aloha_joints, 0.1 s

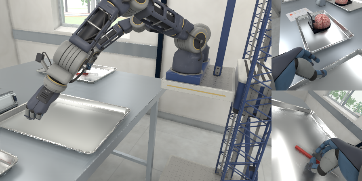R joints -13 77 25 55 97 -53 -45, 891 64 15, 27 16 -95, 53 -85 0, 9, tips 14 24 90, 15 55 91, 6 37 62, -8 34 55. L joints 54 60 -25 72 69 37 -4, 542 737 125, 58 -27 -77, 6 -93 37, 16, tips 13 -19 105, 13 -60 105, 5 -37 62, -9 -34 56. Torso joints 671. Camera 38 1111 436, 37 -84 -38, -91 -42 4
[0.940, 1.047, -0.444, 1.254, 1.207, 0.639, -0.064, 0.20, 0.013, -0.019, 0.105, 0.013, -0.060, 0.105, 0.005, -0.037, 0.062, -0.009, -0.034, 0.056, -0.224, 1.349, 0.433, 0.965, 1.701, -0.927, -0.777, 0.12, 0.014, 0.024, 0.090, 0.015, 0.055, 0.091, 0.006, 0.037, 0.062, -0.008, 0.034, 0.055, 0.671]

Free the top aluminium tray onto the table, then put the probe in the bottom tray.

[0.941, 1.047, -0.444, 1.254, 1.207, 0.639, -0.064, 0.21, 0.013, -0.019, 0.105, 0.013, -0.059, 0.105, 0.005, -0.037, 0.062, -0.009, -0.033, 0.056, -0.216, 1.251, 0.408, 1.101, 1.648, -0.895, -0.654, 0.16, 0.014, 0.019, 0.090, 0.014, 0.060, 0.091, 0.006, 0.037, 0.062, -0.008, 0.034, 0.055, 0.672]
